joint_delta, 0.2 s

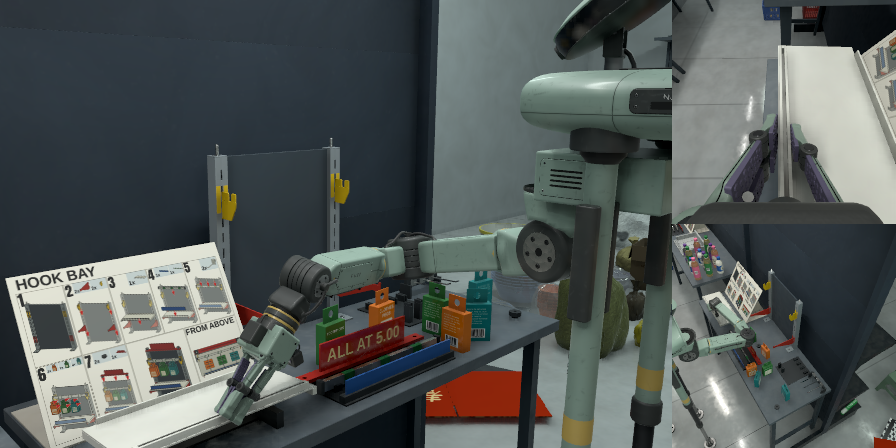R joints 9 76 -89 115 -114 56 -161, 515 500 76, 0 67 -74, 100 -1 -2, 15. Torso joints 616. Base. Camera -328 1067 575, 71 -68 -19, -69 -72 0

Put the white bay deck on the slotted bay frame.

R513522530527521523533485 B500500500
